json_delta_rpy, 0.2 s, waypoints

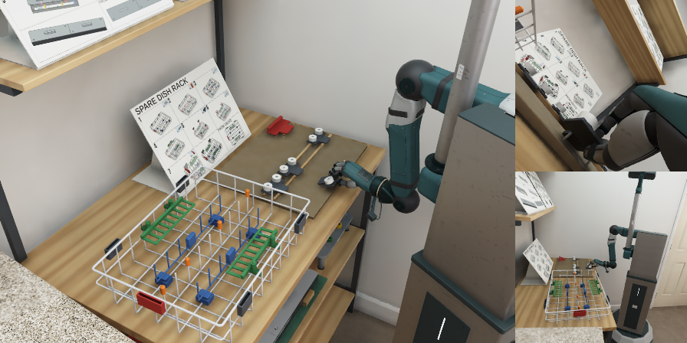R -88 515 41, -11 81 -58, -28 53 80, 2, tips 15 34 125, 16 58 125, 6 44 74. Base. Camera -989 -448 998, 44 68 -58, 84 -54 0

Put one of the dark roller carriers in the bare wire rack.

{"arm": {"position": {"x": 0.0, "y": 0.2, "z": 6.8}, "rotation": {"roll": 0.0, "pitch": 0.0, "yaw": -0.1}, "grip": 0.00, "thumb": {"thumb_x": 0.0, "thumb_y": 7.0, "thumb_z": 0.0}, "index": {"index_x": 0.0, "index_y": -3.0, "index_z": 1.0}, "middle": {"middle_x": 0.0, "middle_y": -0.1, "middle_z": 0.4}}}
